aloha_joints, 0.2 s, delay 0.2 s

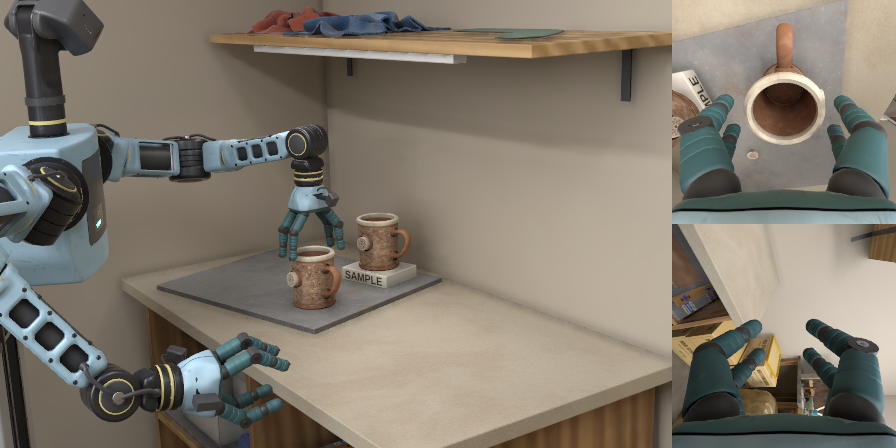R joints 51 114 -104 119 61 45 22, 391 -425 955, 93 33 -14, 20 -15 97, 45, tips 18 -30 131, 19 30 131, -19 30 131, -19 -30 131. L joints 70 50 -64 94 78 -101 70, 508 255 953, 0 -1 -100, -87 -50 0, 104, tips 19 60 131, 19 -60 131, -19 -60 131, -19 61 131. Torso joints 689. Base. Camera 362 -1641 1463, 10 97 -24, 99 -11 -4
[1.221, 0.866, -1.115, 1.638, 1.359, -1.760, 1.220, 0.93, 0.019, 0.060, 0.131, 0.019, -0.060, 0.131, -0.019, -0.060, 0.131, -0.019, 0.061, 0.131, 0.884, 1.996, -1.818, 2.074, 1.070, 0.781, 0.385, 0.40, 0.018, -0.030, 0.131, 0.019, 0.030, 0.131, -0.019, 0.030, 0.131, -0.019, -0.030, 0.131, 0.689, 0.000, 0.000, 0.000]

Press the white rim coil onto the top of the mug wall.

[1.278, 0.963, -1.041, 1.772, 1.462, -1.875, 1.268, 0.94, 0.018, 0.060, 0.131, 0.019, -0.061, 0.131, -0.019, -0.061, 0.131, -0.019, 0.060, 0.131, 0.884, 1.997, -1.819, 2.075, 1.070, 0.781, 0.384, 0.41, 0.018, -0.031, 0.131, 0.019, 0.031, 0.131, -0.019, 0.030, 0.131, -0.019, -0.031, 0.131, 0.689, 0.000, 0.000, 0.000]
